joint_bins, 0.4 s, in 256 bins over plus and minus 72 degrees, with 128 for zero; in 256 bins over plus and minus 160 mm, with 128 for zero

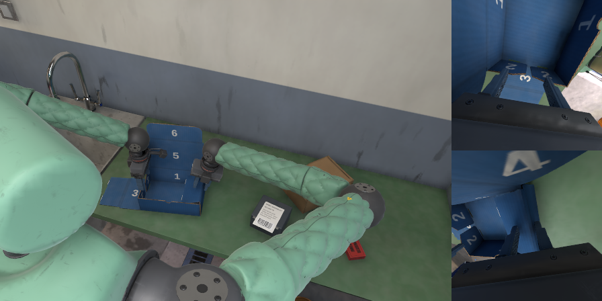R joints 71 36 -96 104 77 -64 58, 698 -40 84, -1 26 -97, 18 -95 -25, 32. L joints 88 44 -117 112 76 -64 -8, 659 177 88, 0 1 -100, -98 -18 0, 71. Torso joints 865. Base. Camera -114 -320 1111, 70 16 -70, 27 -96 4

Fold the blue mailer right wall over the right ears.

128 122 118 131 90 123 151 87 128 128 128 128 128 128 128 168 127 128 128 128
